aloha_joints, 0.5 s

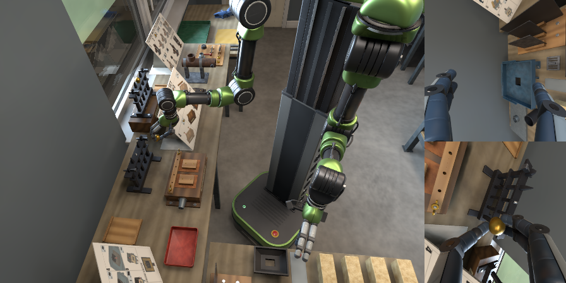R joints 27 -2 108 -4 -108 -7, 473 -425 235, 55 -26 -79, 76 -24 60, 17, tips 0 -17 144, 12 17 146, -12 18 146. L joints 21 -15 131 4 -100 3, 469 358 335, 78 28 -56, -50 -27 -83, 126, tips 0 75 145, 12 -74 147, -12 -74 147. Torso joints 832. Base. Camera 826 420 1214, -40 -50 -77, -73 68 -6
[0.363, -0.254, 2.282, 0.061, -1.747, 0.056, 1.00, 0.000, 0.075, 0.145, 0.012, -0.074, 0.147, -0.012, -0.074, 0.147, 0.464, -0.040, 1.890, -0.078, -1.890, -0.126, 0.14, 0.000, -0.017, 0.144, 0.012, 0.017, 0.146, -0.012, 0.018, 0.146, 0.832, 0.000, 0.000, 0.000]

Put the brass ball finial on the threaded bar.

[0.366, -0.258, 2.286, 0.063, -1.746, 0.054, 1.00, 0.000, 0.075, 0.145, 0.012, -0.074, 0.147, -0.012, -0.074, 0.147, 0.385, 0.397, 1.354, -0.365, -1.939, -0.588, 0.02, 0.000, 0.012, 0.129, 0.012, -0.007, 0.135, -0.012, -0.011, 0.132, 0.832, 0.000, 0.000, -0.001]
